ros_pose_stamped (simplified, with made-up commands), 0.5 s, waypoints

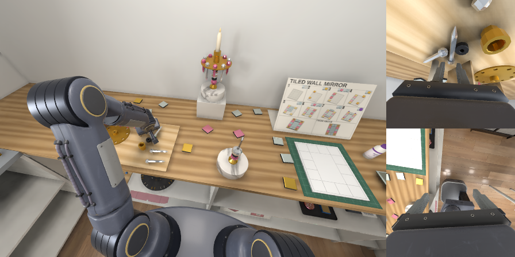R 117 -484 1192, 0 0 -100, -98 -21 0, 110. L 518 327 896, 41 28 -87, -57 82 0, 28. Base. Head 8 49. Camera 48 10 1504, 65 9 -75, 14 -99 0
right_pose: {position: {x: 0.1173, y: -0.4838, z: 1.1923}, orientation: {x: 0.778, y: -0.628, z: -0.001, w: 0.001}}
right_gripper: {position: 0.1100}
left_pose: {position: {x: 0.5183, y: 0.3271, z: 0.8961}, orientation: {x: -0.290, y: 0.922, z: 0.076, w: 0.247}}
left_gripper: {position: 0.0280}
base: {forward: 0.0000, left: 0.0000, turn_left: 0.000}
head: {pan: 0.141, tilt: 0.855}

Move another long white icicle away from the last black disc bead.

right_pose: {position: {x: 0.1177, y: -0.4838, z: 1.1923}, orientation: {x: 0.778, y: -0.628, z: 0.000, w: 0.001}}
left_pose: {position: {x: 0.5186, y: 0.3274, z: 0.8762}, orientation: {x: -0.290, y: 0.921, z: 0.076, w: 0.248}}
base: {forward: 0.0001, left: 0.0000, turn_left: 0.000}
